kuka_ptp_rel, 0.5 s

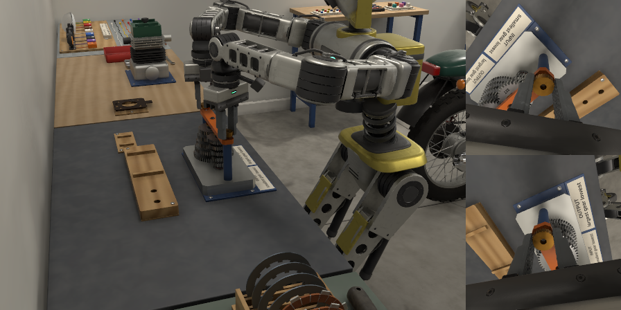R joints 102 34 -93 102 -79 92 166, 429 -111 165, 0 0 -100, -99 15 0, 28. L joints 102 33 -93 103 -79 92 -167, 423 105 165, 0 0 -100, 83 56 0, 27. Torso joints 372. Base. Camera 710 1248 648, -23 -88 -42, -97 26 -1

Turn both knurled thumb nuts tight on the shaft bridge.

R: PTP_REL {A1 -0.24, A2 0.03, A3 0.30, A4 0.02, A5 -0.17, A6 0.18, A7 -3.78}
R: GRIP(39.7)
L: PTP_REL {A1 0.12, A2 0.01, A3 -0.16, A4 0.02, A5 0.07, A6 -0.11, A7 3.89}
L: GRIP(40.3)
